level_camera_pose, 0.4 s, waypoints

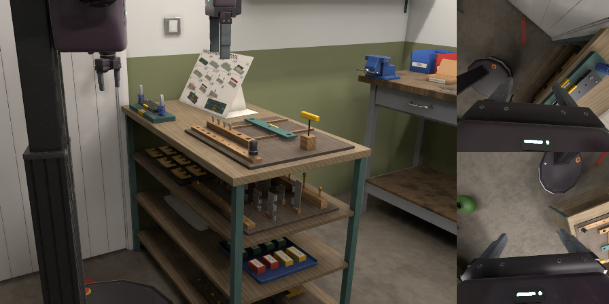R -18 123 1054, 0 100 0, -21 0 98, 110. L -505 390 1979, 0 100 0, 49 0 87, 84. Base. Camera 1361, 0 33 95, 100 -1 0
R495531514500600500479500598110 L374598745500600500549500587084 B500500500

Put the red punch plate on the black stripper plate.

R496531514500600500479500598110 B394523528
